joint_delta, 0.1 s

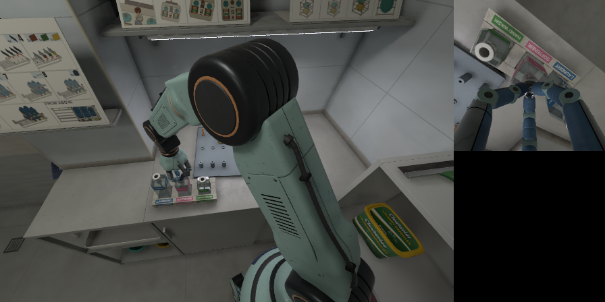R joints -26 29 101 -2 46 -52, 450 223 985, -1 1 -100, 18 98 1, 8, tips 0 -12 146, 11 6 146, -11 6 146. Torso joints 312. Base. Camera 41 182 1561, 61 -24 -76, -37 -93 0

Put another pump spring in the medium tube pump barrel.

R500502501500497500492t500509496i488493493m512494493 B500500500
